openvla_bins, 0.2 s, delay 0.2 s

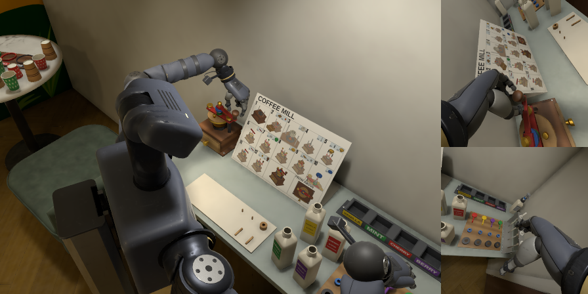R 347 303 829, 1 72 70, 91 -29 28, 96, tips 15 -12 123, 21 106 124, 4 106 125, -13 107 122, -28 104 102. L 59 -142 1470, -7 65 75, -85 -44 30, 24, tips 15 -19 125, 15 -74 126, 6 -43 74, -10 -40 66, -21 -39 60. Base. Camera 1939, -1 -72 -70

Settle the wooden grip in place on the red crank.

128 128 128 128 128 128 255 128 128 128 128 128 128 128 128 128 128 128 128 128 128 128 128 128 128 128 128 128 64 128 128 128 128 128 128 128 128 128 128 128 128 128 128 128 128 128 128
